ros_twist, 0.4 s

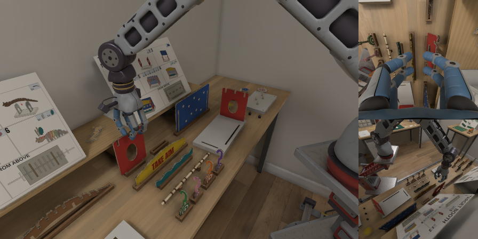R 809 -322 994, 0 1 -100, 62 -78 -1, 20, tips 19 -18 147, 18 18 146, -18 18 146, -18 -18 147. Base. Camera 783 239 1387, -20 -81 -55, -97 25 -2

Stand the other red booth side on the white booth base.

twist: {linear: {x: 0.044, y: -0.054, z: -0.022}, angular: {x: 0.00, y: 0.00, z: 0.00}}
gripper: {position: 0.020}
thumb: {thumb_x: 0.000, thumb_y: 0.000, thumb_z: 0.000}
index: {index_x: 0.000, index_y: 0.000, index_z: 0.000}
middle: {middle_x: 0.000, middle_y: 0.000, middle_z: 0.000}
ring: {ring_x: 0.000, ring_y: 0.000, ring_z: 0.000}
cmd_vel: {linear: {x: 0.000, y: 0.000}, angular: {z: 0.000}}
